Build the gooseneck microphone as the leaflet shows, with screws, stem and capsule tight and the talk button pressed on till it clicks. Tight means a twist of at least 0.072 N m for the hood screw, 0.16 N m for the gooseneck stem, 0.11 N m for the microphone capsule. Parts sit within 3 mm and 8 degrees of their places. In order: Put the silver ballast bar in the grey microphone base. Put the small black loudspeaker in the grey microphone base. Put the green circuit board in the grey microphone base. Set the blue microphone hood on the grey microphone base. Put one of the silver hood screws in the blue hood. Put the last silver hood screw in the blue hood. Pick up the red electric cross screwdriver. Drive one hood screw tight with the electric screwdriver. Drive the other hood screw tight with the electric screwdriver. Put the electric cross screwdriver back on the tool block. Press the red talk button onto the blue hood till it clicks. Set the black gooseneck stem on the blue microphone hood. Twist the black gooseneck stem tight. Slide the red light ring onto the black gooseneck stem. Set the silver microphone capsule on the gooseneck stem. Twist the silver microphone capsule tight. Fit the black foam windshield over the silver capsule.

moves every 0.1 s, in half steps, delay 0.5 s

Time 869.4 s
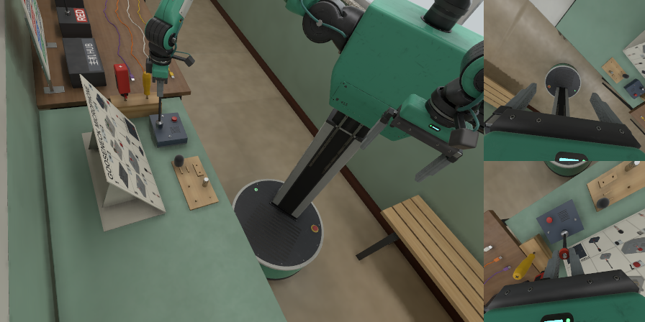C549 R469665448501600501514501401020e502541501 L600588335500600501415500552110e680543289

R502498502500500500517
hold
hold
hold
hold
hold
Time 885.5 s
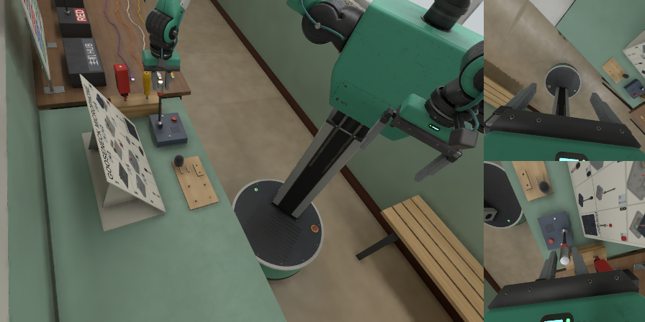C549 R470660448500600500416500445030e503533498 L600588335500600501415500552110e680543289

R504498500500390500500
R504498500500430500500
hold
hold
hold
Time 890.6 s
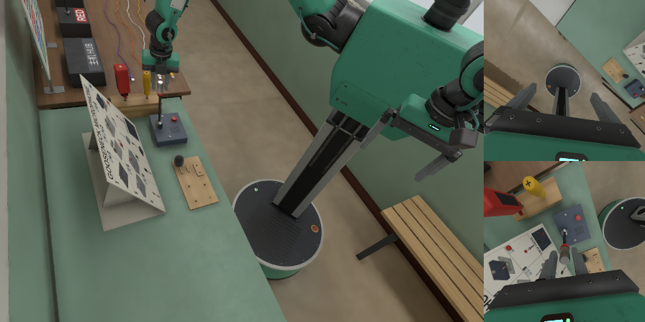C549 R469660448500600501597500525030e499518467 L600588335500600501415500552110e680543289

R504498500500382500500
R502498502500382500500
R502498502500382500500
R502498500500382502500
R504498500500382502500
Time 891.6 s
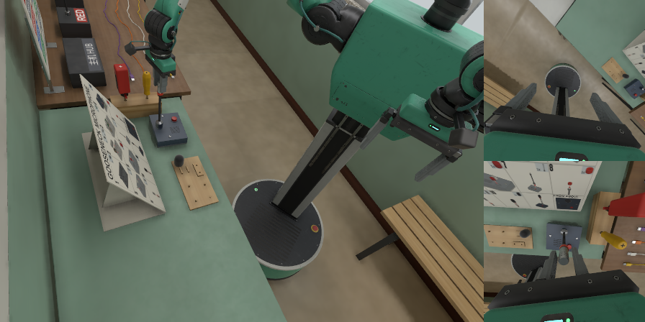C549 R469660448500600500420500560030e502531494 L600588335500600501415500552110e680543289

R502496500500380500500
R504498500500380500500
R504498500500382500500
R502498500500382500500
R502496502500382500500
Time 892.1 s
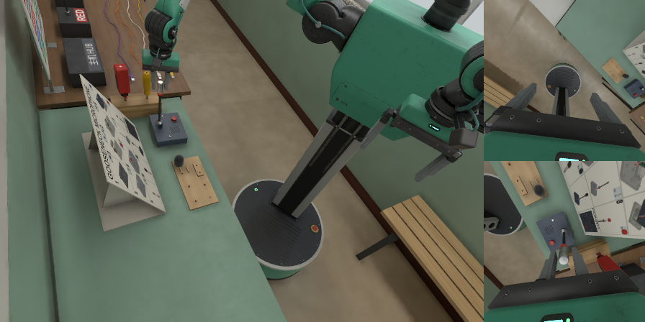C549 R469660448500600500410500455030e503535499 L600588335500600501415500552110e680543289

R502496502500390500500
R504498500500430502500
hold
R504498500500496500500
hold
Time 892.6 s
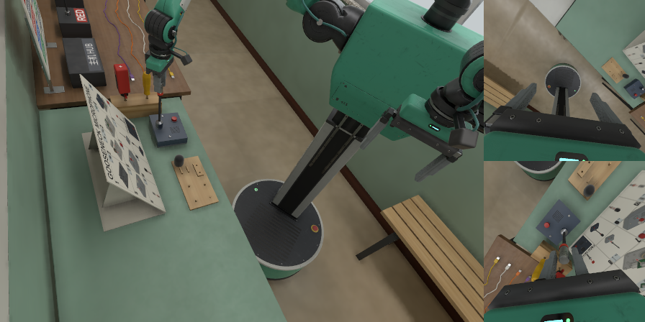C549 R469660448500600500500500400030e504538502 L600588335500600501415500552110e680543289

hold
R502498502500500500470
hold
hold
hold
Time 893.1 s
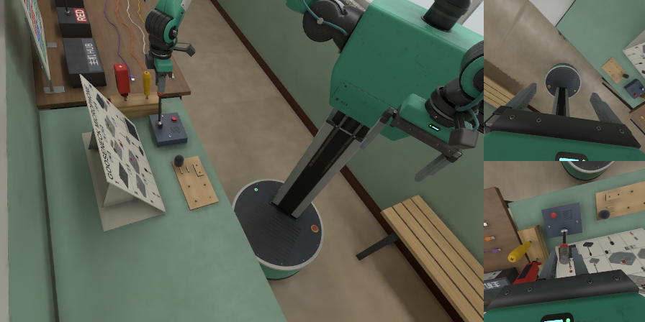C549 R469660448500600500541500409030e504538503 L600588335500600501415500552110e680543289

R502496502500502500500
R502496502500512500500
R502498502500528500500
R502496502500556500500
R504496500500580500500
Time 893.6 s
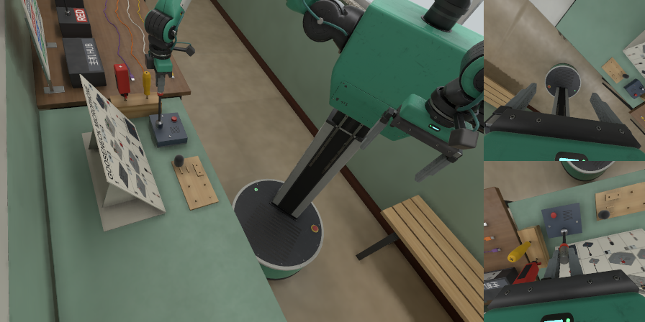C549 R469660448500600500541500409018e504538503 L600588335500600501415500552110e680543289

R504496500500592500500
R502496500500594500500
R502496500500594500500
R504496500500594502500
R504496500500594502500
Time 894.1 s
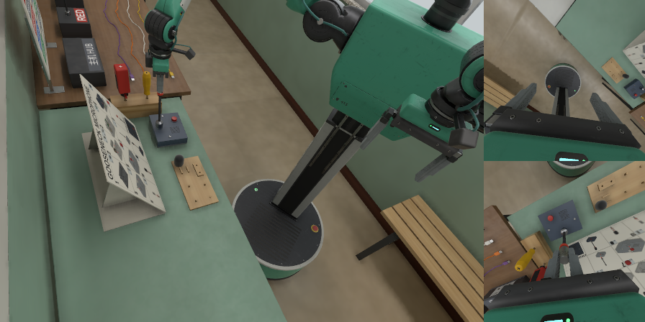C549 R469660448500600500503500400018e504538502 L600588335500600501415500552110e680543289

R502496500500594500500
R502496500500594500500
R502496500500594500500
R502496500500594500500
R502496500500596500500
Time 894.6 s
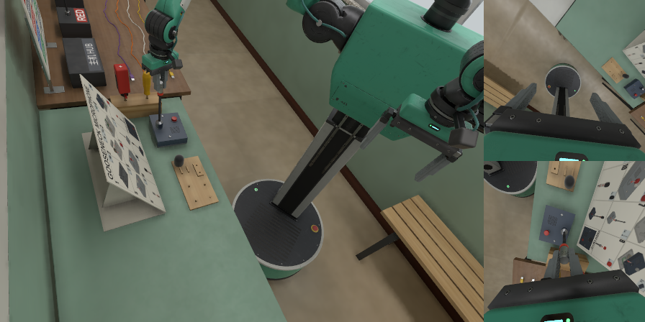C549 R469660448500600501425500434018e503535500 L600588335500600501415500552110e680543289

R502496500500596502500
R504496500500594502500
R502496500500594502500
R502496500500594500500
R502496502500594500500
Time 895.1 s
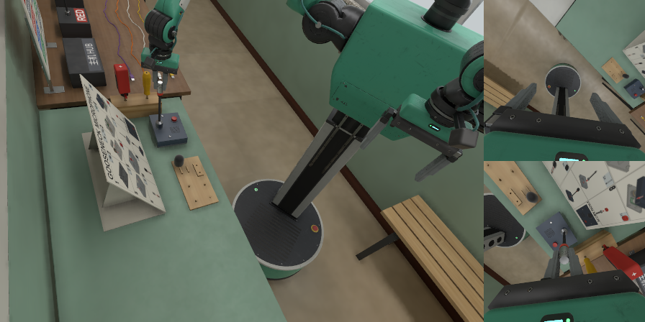C549 R469660448500600501400500507018e503534498 L600588335500600501415500552110e680543289

R502496502500594502500
R502496500500594502500
R502496502500594500500
R504496502500594500500
R504496502500594500500
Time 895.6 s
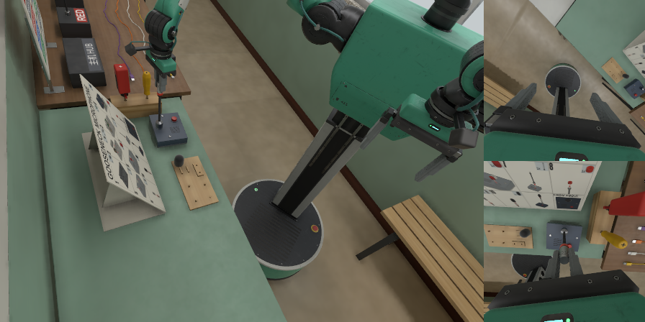C549 R469660448501600501450500586018e502530493 L600588335500600501415500552110e680543289

R504496502500594500500
R504496502500594500500
R504496502500594500500
R504496500500594500500
R504496502500596500500
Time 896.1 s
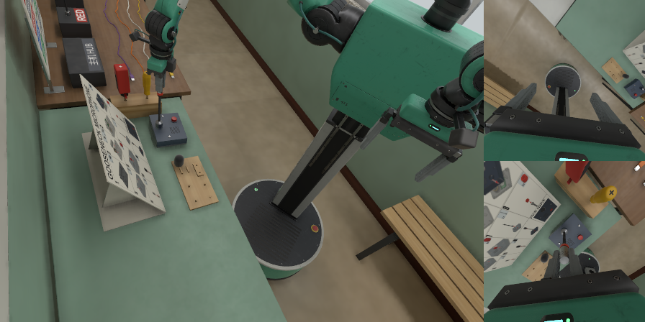C549 R469660448500600500534500594018e501525485 L600588335500600501415500552110e680543289

R504496502500578500500
R506496502500540500500
R506496502
hold
hold
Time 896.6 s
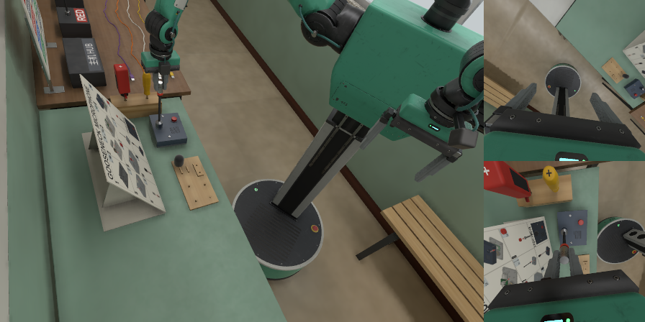C549 R469660448500600500591500541018e499521476 L600588335500600501415500552110e680543289

R504496502500488500512
R504496502500470500500
R504496502500434500500
R504498502500400500500
R502498502500384502500
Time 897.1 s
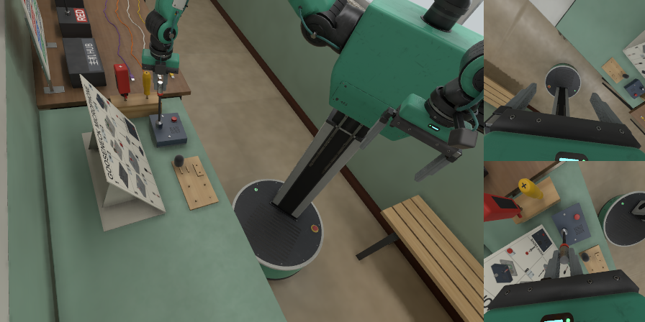C549 R469660448500600500599500515018e499519470 L600588335500600501415500552110e680543289

R502498502500382502500
R502498500500382500500
R502496500500382500500
R504496500500382502500
R504498500500380502500
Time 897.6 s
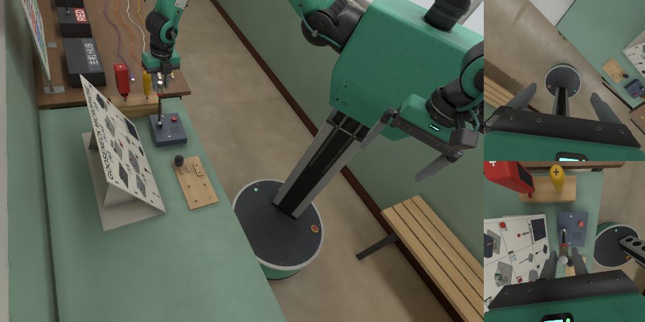C549 R469660448500600500575500566030e500521477 L600588335500600501415500552110e680543289

R504498500500382502500
R502498500500382500500
R502498502502382500500
R502498502500382502500
R504496500500382500500
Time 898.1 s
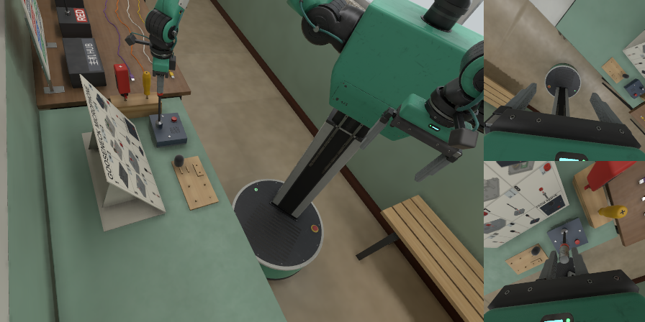C549 R470660448500600500463500593030e502529492 L600588335500600501415500552110e680543289

R504498500500380500500
R502498500500380500500
R502498502500382502500
R502496502500382502500
R504496500502382500500
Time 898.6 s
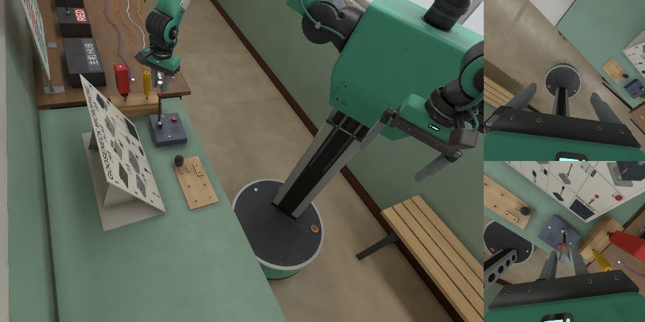C549 R469660448500600500402500520030e503533497 L600588335500600501415500552110e680543289

R504498500502382500500
R502498500500382500500
R502498502500382500500
R502498500500390500500
R504498500500430500500
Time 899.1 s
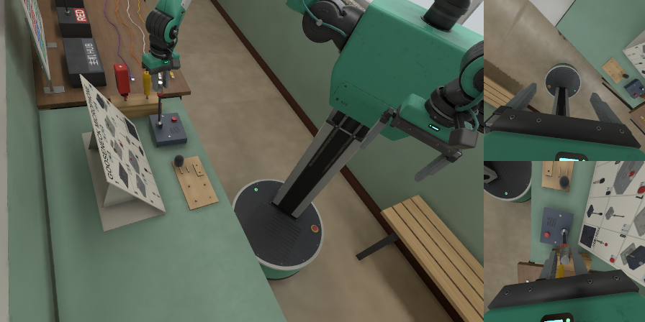C549 R469659448500600500439500421030e504536501 L600588335500600501415500552110e680543289

R504496500500474500500
hold
hold
R502498502500500502492
hold
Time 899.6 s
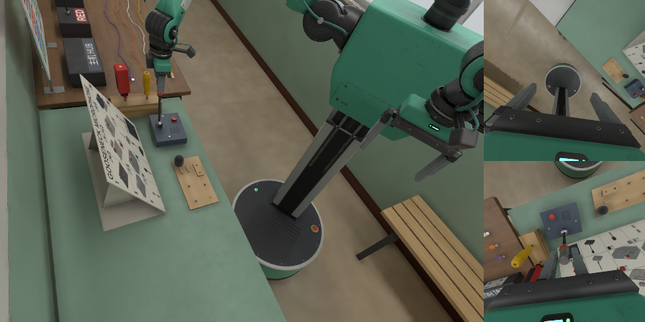C549 R469660448500600500540500408030e504539504 L600588335500600501415500552110e680543289

R504498500500500500492
hold
R504498500500502500492
R504498500500512500500
R502498500500528500500
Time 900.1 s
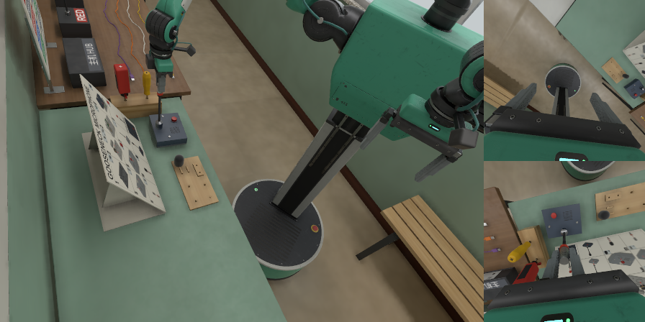C549 R469660448500600500542500409022e504538504 L600588335500600501415500552110e680543289

R502498500500554500500
R502498502500578500500
R504498502500590500500
R504498502500592500500
R502498502500592500500
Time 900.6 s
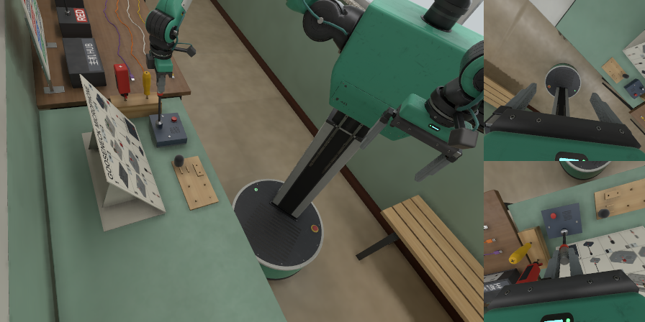C549 R469660448500600500536500407018e504538503 L600588335500600501415500552110e680543289

R502498502500592500500
R504496502500592500500
R504496502500592500500
R504496502498592500500
R504496502498592500500
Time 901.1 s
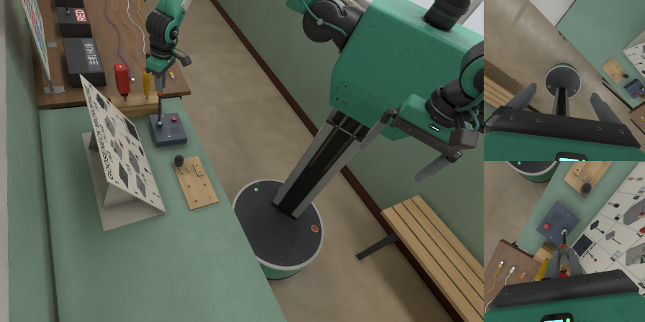C549 R469660448500600500454500411018e504537502 L600588335500600501415500552110e680543289

R504496500500592500500
R504496500500592500500
R504496500500592500500
R504496502500592500500
R504496502500592500500
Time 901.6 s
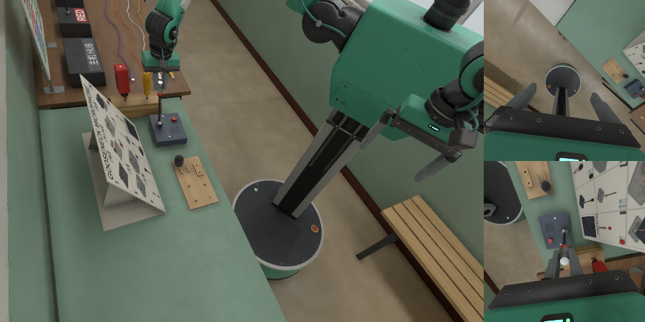C549 R469660448500600501403500476018e503535499 L600588335500600501415500552110e680543289

R504496500500592500500
R504496500500592500500
R504496500500594500500
R504496500500594500500
R504496500498592500500
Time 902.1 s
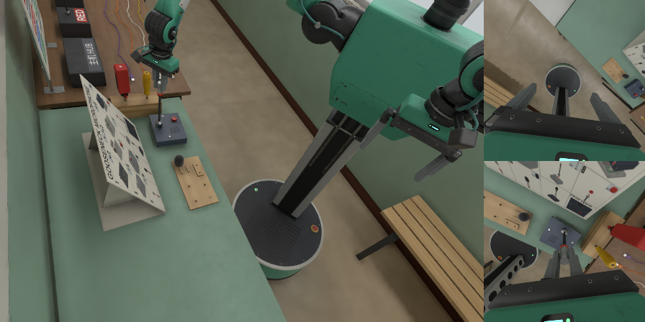C549 R469660448500600501419500558018e502533496 L600588335500600501415500552110e680543289

R504496500498592500500
R504496498500592500500
R504496498500592500500
R502496498498592500500
R502496498500592500500
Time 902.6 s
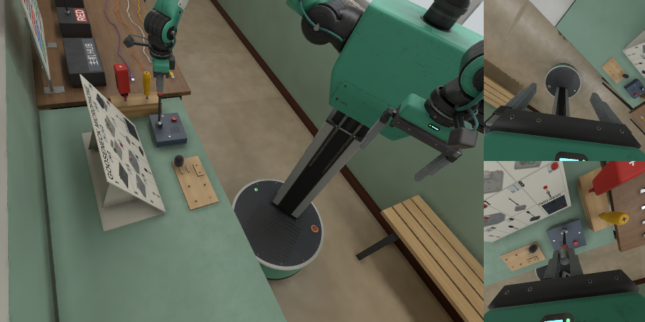C549 R469660448501600501484500599018e502530493 L600588335500600501415500552110e680543289

R502496498500592500500
R502496498498570500500
R502496498498534502500
hold
hold
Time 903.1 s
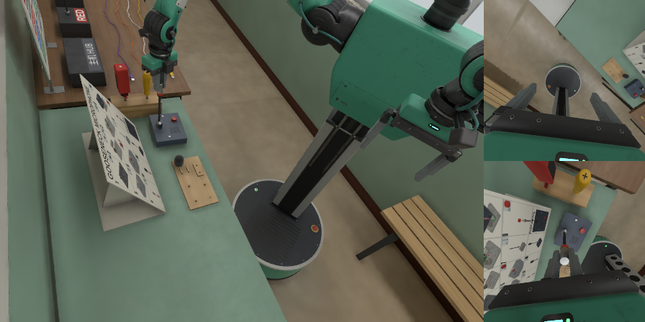C549 R469660448501600500570499571018e500525484 L600588335500600501415500552110e680543289

R500496498500500500534
hold
R502496500
hold
hold
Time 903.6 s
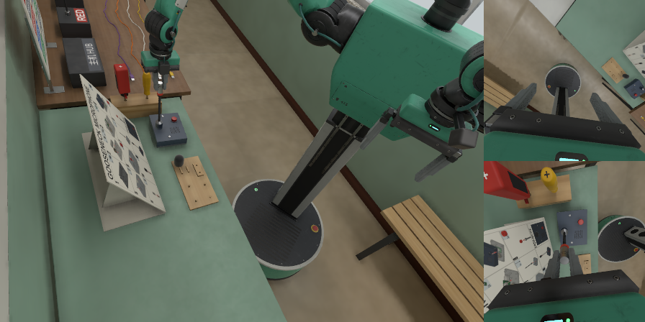C549 R469660448500600500589500546018e500523480 L600588335500600501415500552110e680543289

hold
hold
Re500510518
Re503520536
Re503526542
Re505526542
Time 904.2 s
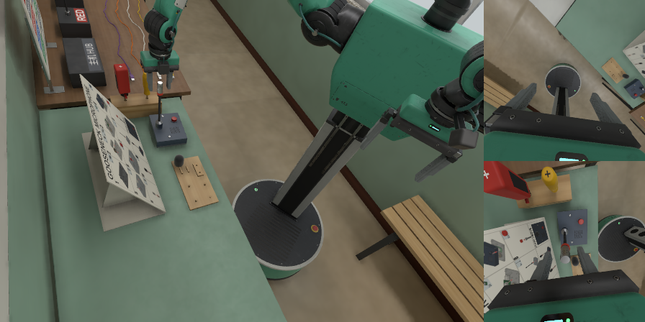C549 R469660448500600500589500546052e500523480 L600588335500600501415500552110e680543289

Re503530540
Re505530540
Re505530538
Re505532538
R502496502e505532536
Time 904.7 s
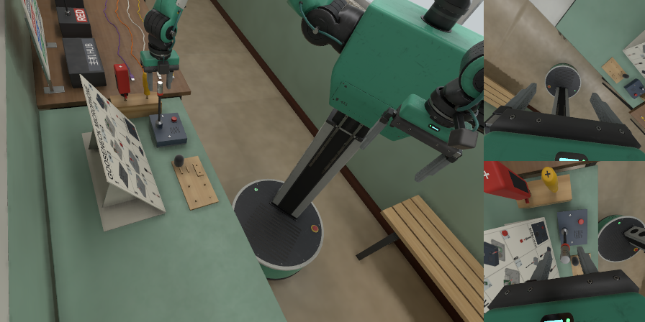C549 R469659448500600500589500546052e501527489 L600588335500600501415500552110e680543289

Re505532532
R502484500
R504468500e512492512
R512450488500498500500
R525438471500492500500
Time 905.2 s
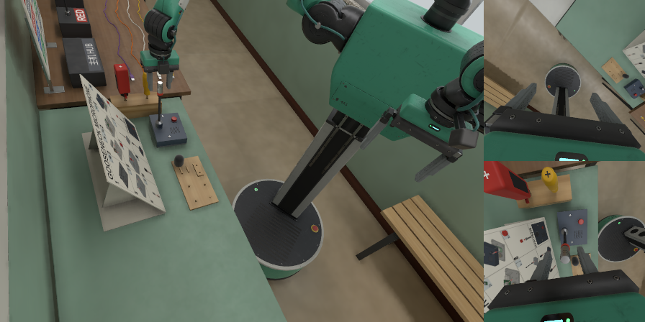C549 R469659447500600500589500546052e503533497 L600588335500600501415500552110e680543289

R541466447500486500500
R556516425500480500500
R562554413500476500500
R560568415500474500500
R556576423500474500500
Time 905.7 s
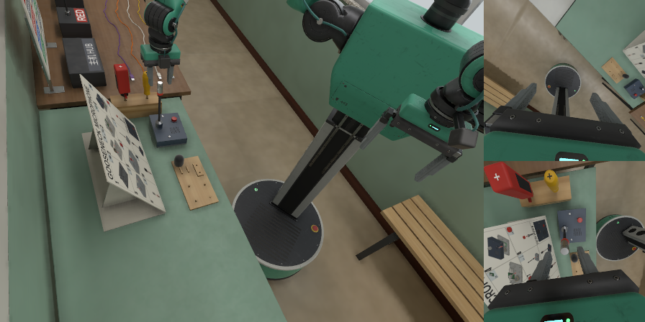C549 R471650445500600500587500549052e507532502 L600588335500600501415500552110e680543289

R551584431500476502500
R545596443498476502500
R537606455498476500500
R525610467500476500500
R516608478500478502500e516624478
